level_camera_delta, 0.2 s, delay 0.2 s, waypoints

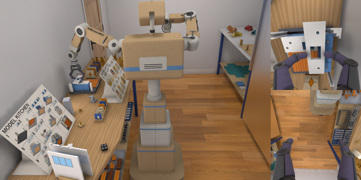R 245 691 1924, 0 100 0, -100 0 8, 126, tips 0 -74 146, 0 74 147. L -575 842 1774, 0 100 -1, -100 0 9, 42, tips 0 29 131, 0 -29 131. Base. Camera 959, -3 49 87, 100 7 0

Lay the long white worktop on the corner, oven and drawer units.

R500501499500500500500 L470508536501498501486t500490496i500515494 B500500500
